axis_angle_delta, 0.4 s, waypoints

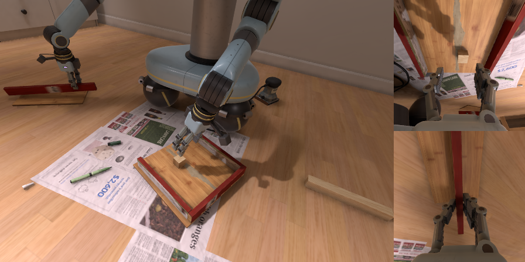R 276 -550 64, -12 -12 -99, -78 -60 17, 15. L 398 118 107, -2 -26 -96, 95 -32 7, 68. Camera 792 289 526, -72 -26 -64, -42 90 11

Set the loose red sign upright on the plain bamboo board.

right position: 0.1 -0.4 -0.7; rotation: -0.63 -0.69 0.37 2.5; gripper: 0.1
